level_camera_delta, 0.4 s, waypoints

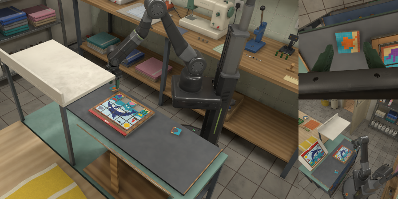R -158 1027 1389, 0 100 0, 67 0 -74, 56. Base. Camera 1081, 4 63 77, 100 -6 0

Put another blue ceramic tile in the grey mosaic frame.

R500523501500500500500 B500500500
